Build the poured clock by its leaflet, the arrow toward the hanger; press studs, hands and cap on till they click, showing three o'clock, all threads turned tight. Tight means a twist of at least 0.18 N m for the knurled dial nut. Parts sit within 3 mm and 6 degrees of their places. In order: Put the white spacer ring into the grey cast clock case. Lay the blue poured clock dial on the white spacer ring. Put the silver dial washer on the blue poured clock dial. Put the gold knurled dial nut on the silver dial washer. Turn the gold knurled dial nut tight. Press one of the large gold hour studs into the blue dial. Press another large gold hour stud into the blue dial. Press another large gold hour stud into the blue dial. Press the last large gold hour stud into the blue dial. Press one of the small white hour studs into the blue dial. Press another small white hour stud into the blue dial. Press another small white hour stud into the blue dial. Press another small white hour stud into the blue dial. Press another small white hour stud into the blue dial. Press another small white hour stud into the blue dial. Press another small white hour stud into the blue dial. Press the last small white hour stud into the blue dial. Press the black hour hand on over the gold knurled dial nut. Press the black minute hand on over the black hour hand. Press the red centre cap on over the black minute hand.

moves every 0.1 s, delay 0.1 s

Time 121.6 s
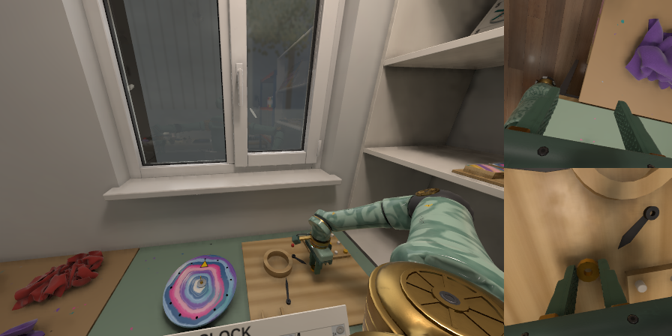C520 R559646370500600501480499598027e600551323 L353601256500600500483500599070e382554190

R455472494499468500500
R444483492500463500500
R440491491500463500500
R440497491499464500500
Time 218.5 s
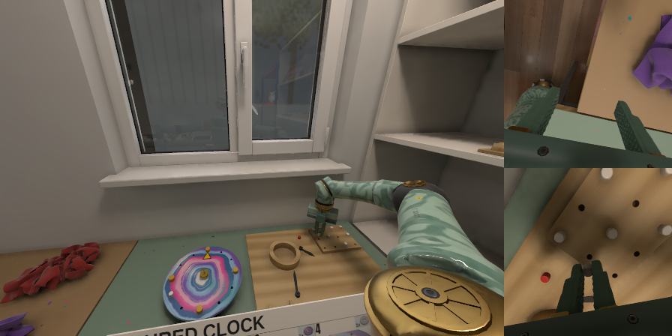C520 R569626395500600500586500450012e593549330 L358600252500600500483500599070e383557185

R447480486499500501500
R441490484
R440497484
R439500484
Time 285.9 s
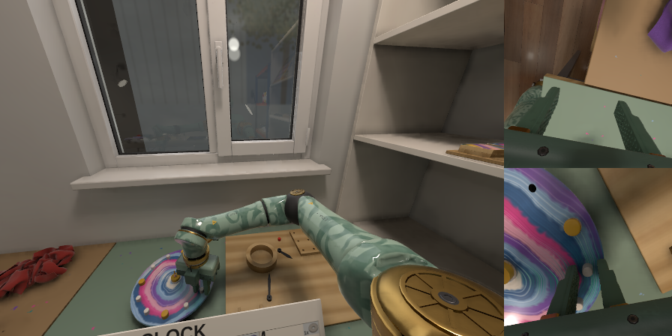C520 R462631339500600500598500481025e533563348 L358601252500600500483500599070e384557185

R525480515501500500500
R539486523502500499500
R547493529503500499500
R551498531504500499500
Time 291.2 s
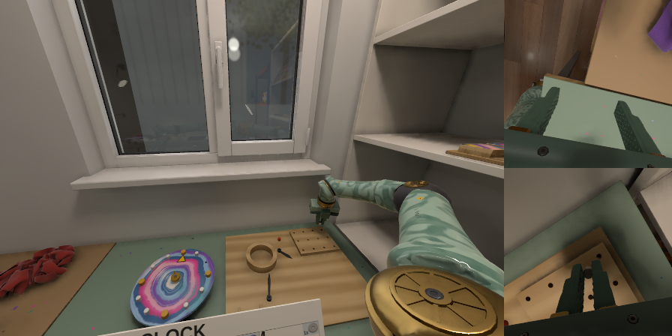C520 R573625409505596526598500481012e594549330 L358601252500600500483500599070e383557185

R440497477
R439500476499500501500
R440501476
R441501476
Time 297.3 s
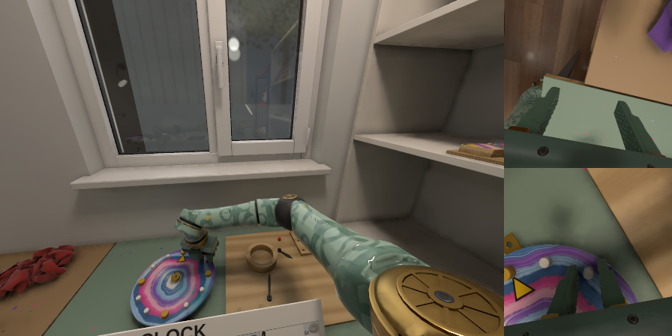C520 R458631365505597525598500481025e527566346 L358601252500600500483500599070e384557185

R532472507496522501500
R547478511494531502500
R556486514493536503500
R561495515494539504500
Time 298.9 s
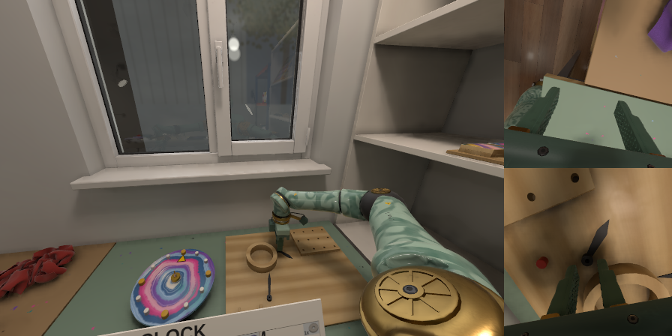C520 R527636384499600499501499400025e580559339 L358601252500600500483500599070e383557185

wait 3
R500500499
R499500499
hold
hold
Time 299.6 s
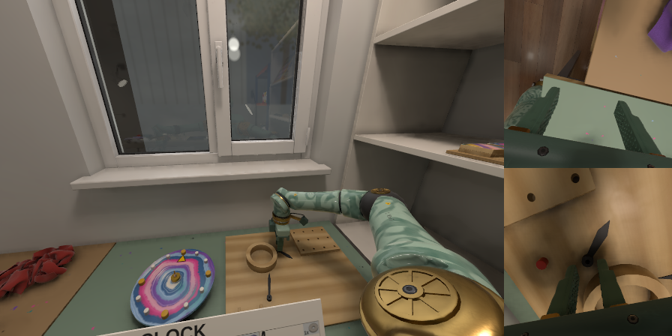C520 R527636383500600499501499400025e580559339 L358601252500600500483500599070e383557185

hold
R502504499
R503509499
R503511499
R502510500
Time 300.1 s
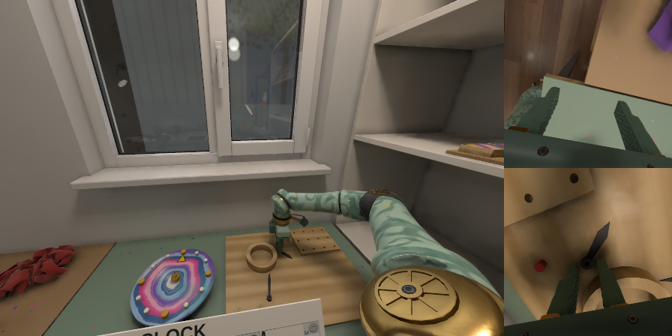C520 R528638383500600499501499400025e580560339 L358601252500600500483500599070e383557185

R501506500
hold
hold
R500499499501500500483
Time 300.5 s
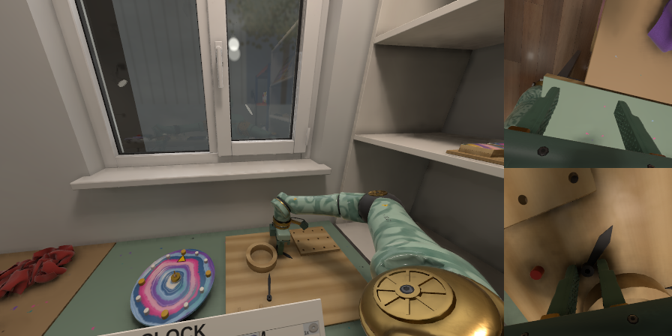C520 R528641383500600499501499400025e580561339 L358601252500600500483500599070e384557185

hold
hold
hold
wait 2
R500488500
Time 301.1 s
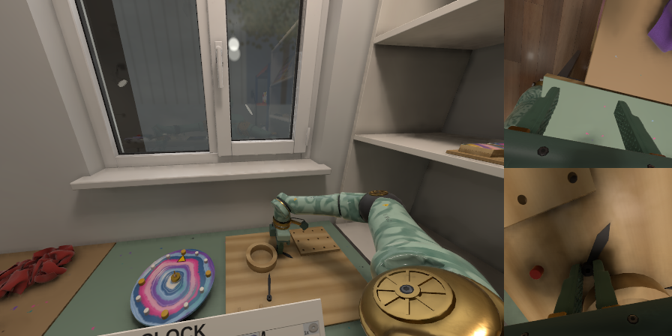C520 R528641383500600500501500400015e580560339 L358601252500600500483500599070e384557185

R499476500
R494465498500498500500
R486461494499496500500
R470465488499490500500
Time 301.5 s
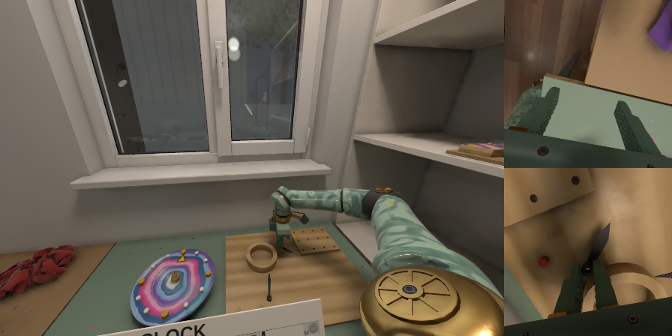C520 R527632383499600501503501400015e581558338 L358601252500600500483500599070e383557185

R455473482499485500500
R446484479500484499500
R443493478500484500500e463509515
R442498477500484500500
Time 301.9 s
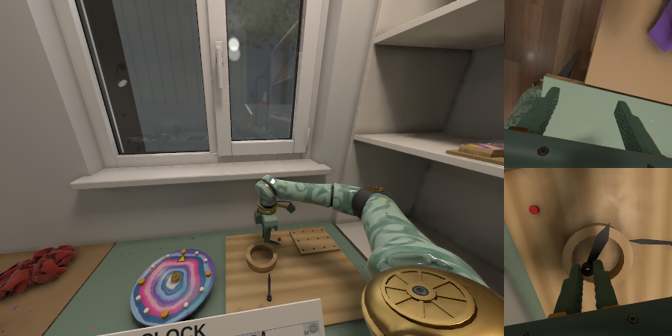C520 R507620375500600500523500403015e570560343 L358601252500600500483500599070e383557185

R442499477500484500500
R442500477500484500500
R442500477500483501500
R443499477500483501500
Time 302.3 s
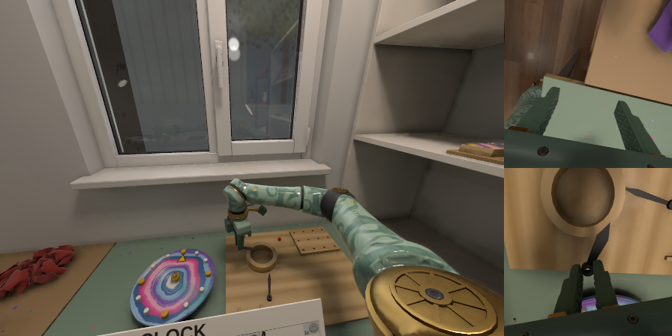C520 R485619367501600500543500410015e555563347 L358601252500600500483500599070e384557185

R443500477500484501500
R442500477500484501500
R443500478500484500500
R447501479501488500500
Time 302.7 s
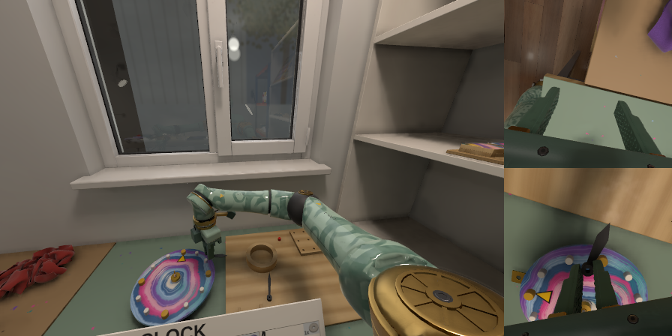C520 R461619357500600499564499423015e533565347 L358601252500600500483500599070e384557185

R452503481501492501500
R463504485500495501500
R476504490
R488502496
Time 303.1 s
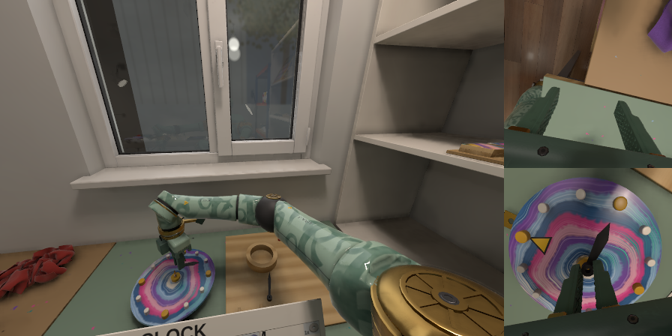C520 R439621349501600499574499433015e510565341 L358601252500600500483500599070e384557185

hold
hold
hold
hold
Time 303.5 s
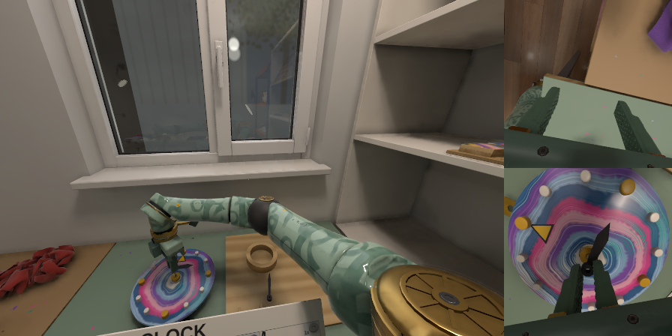C520 R437621348500600500574500433015e509565340 L358601252500600500483500599070e384557185

hold
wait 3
R502502499500504500500
R502505498501507500500
R501505499501505500500
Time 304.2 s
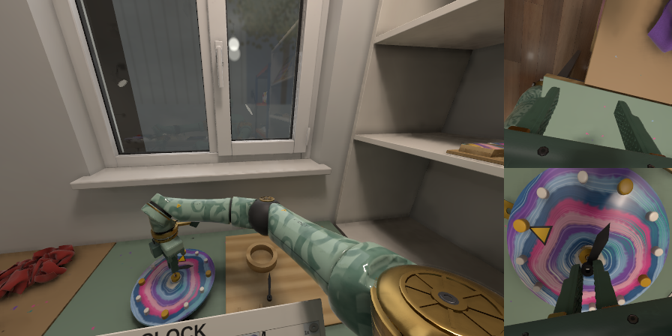C520 R438622348500600500572500430015e510566341 L358601252500600500483500599070e384557185

R500504499500502500500
R500503500
R501503500
R501502500
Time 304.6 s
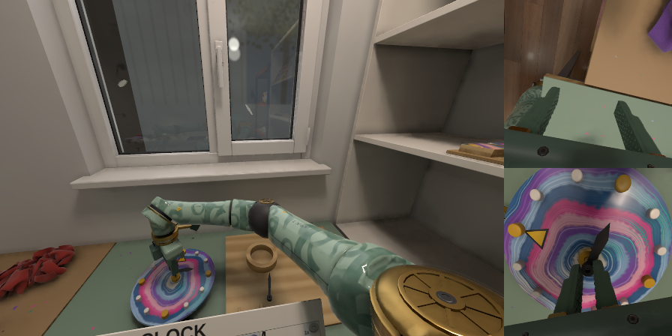C520 R438624348500600500569500428015e510567340 L358601252500600500483500599070e384557185

hold
hold
R500503499504500496500
R499507499507500493500
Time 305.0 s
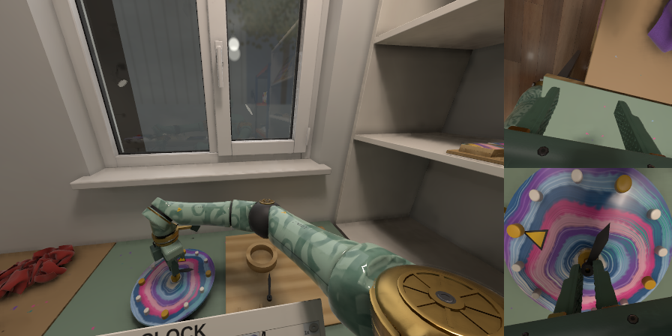C520 R438624348501600500569500428015e510567340 L358601252500600500483500599070e384557185

R499507499507500494500
R500505499504500496500
R501503499
R501501500
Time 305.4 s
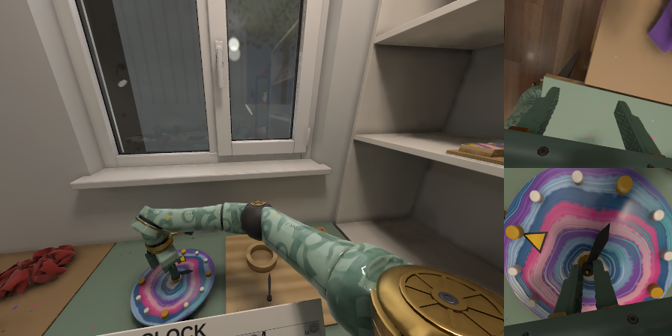C520 R437627348509599509569500428015e504567338 L358601252500600500483500599070e383557185

R502501501
R502500501500500501500
R501500500498500503500
R501501500495500505500
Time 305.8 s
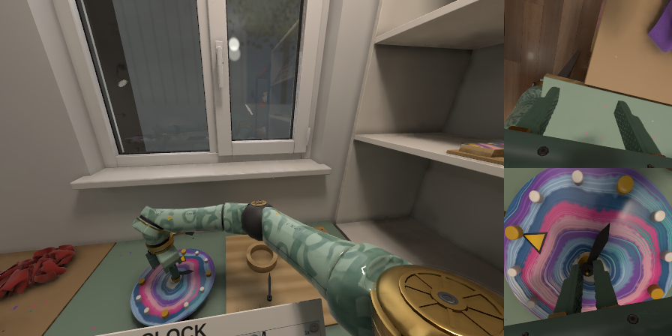C520 R438628348507600507569500428015e506567338 L358601252500600500483500599070e384557185

R501502500494500506500
R501502500495500505500
hold
hold
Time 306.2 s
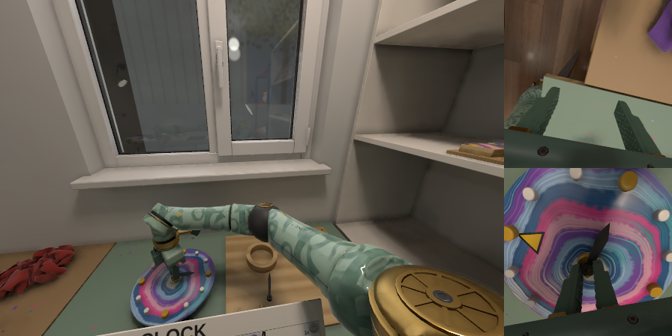C520 R437628348500600500570500428015e510570339 L358601252500600500483500599070e384557185

R501502500500500500500
R501504499
R501507499
R501511499
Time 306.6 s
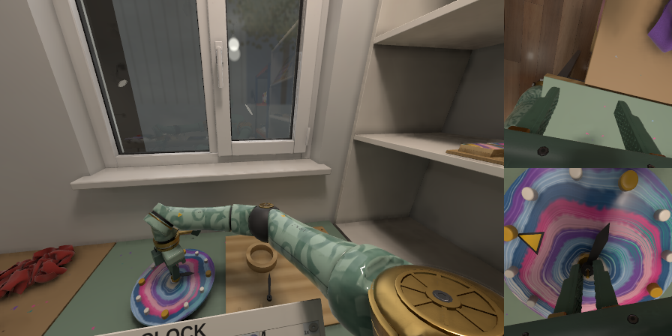C520 R437629348500600500569500428015e510570340 L358601252500600500483500599070e383557185

R501512499
R501510500
R501505500
R501501500
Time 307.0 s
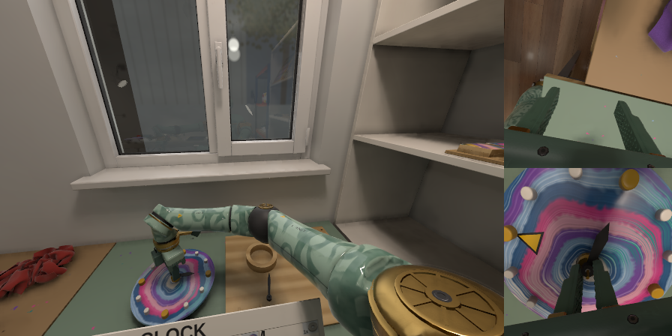C520 R437629349500600500569500428015e509570340 L358601252500600500483500599070e383557185

hold
R501500499
hold
hold
R501500499500500500512
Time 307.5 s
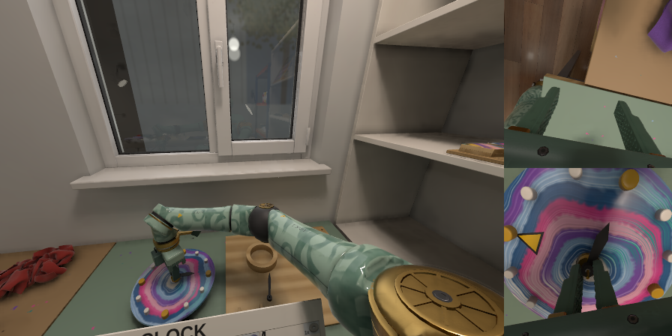C520 R437629348500600500569500428015e510570339 L358601252500600500483500599070e384557185

hold
hold
hold
R500494500
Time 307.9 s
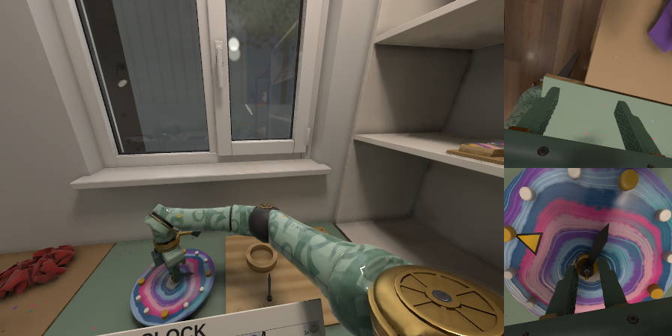C520 R438629348500600500569500428027e510570339 L358601252500600500483500599070e384557185

R500484500
R507477499500498500500
R520475497500494500500
R535482495500489500500
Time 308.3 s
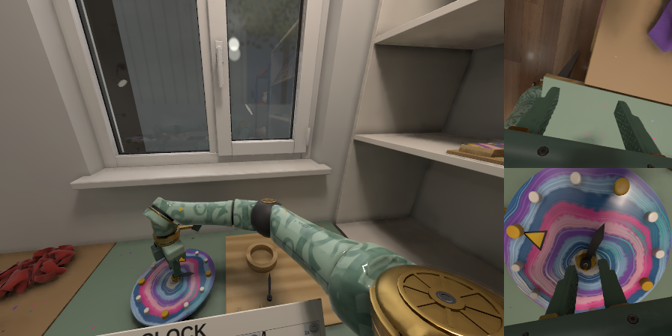C520 R441621348500600501572501431027e514566342 L358601252500600500483500599070e384557185

R548491493499485500500
R556498492499483500503
R558499492499482499500
R558499491499482499500
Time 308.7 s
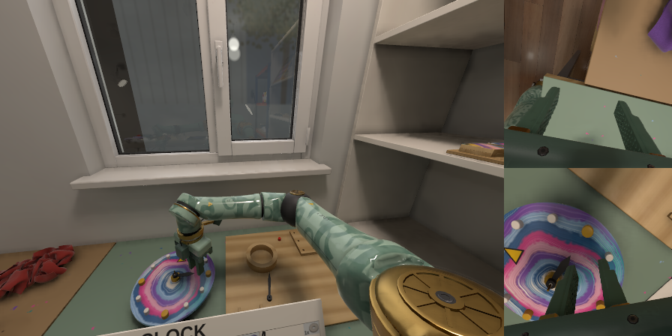C520 R463619345499600501586501450030e536564348 L358601252500600500483500599070e383557185

R558500491499482499500
R558500492500482499500
R559500491500482499500
R558504491499483500500
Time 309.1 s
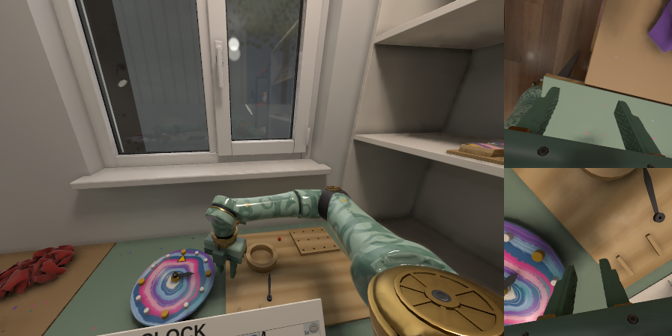C520 R484619342500600501596501471030e554562347 L358601252500600500483500599070e384557185

R556511492499484500500
R549521493499489499500
R539530494500495499500
R527531496
